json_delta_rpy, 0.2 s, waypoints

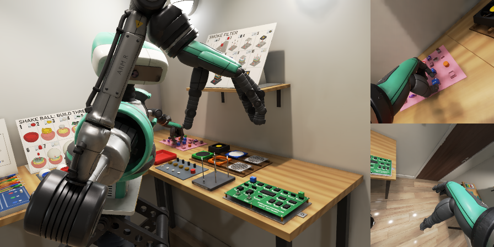R 299 -434 384, 0 -1 -100, 100 0 0, 96, tips 15 -12 123, 21 106 124, 4 106 125, -13 107 122, -28 104 102. L 232 670 38, 6 3 -100, -85 -51 -7, 11, tips 15 -29 124, 15 -66 125, 7 -44 74, -10 -40 66, -21 -39 59. Base. Camera 216 -901 486, 4 98 -21, 99 -6 -9

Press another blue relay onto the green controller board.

{"right": {"position": {"x": 0.2, "y": -0.2, "z": -0.1}}, "left": {"position": {"x": -0.5, "y": 0.2, "z": -5.4}, "rotation": {"roll": 0.1, "pitch": 0.0, "yaw": 0.4}, "grip": 0.11, "thumb": {"thumb_x": 0.1, "thumb_y": -0.7, "thumb_z": 0.2}, "index": {"index_x": 0.3, "index_y": 0.9, "index_z": -0.1}, "middle": {"middle_x": -0.1, "middle_y": -0.1, "middle_z": 0.2}, "ring": {"ring_x": -0.1, "ring_y": -0.2, "ring_z": 0.1}, "little": {"little_x": -0.1, "little_y": -0.3, "little_z": -0.5}}, "base": {"forward": 0.1, "left": 0.0, "turn_left": 0.0}}
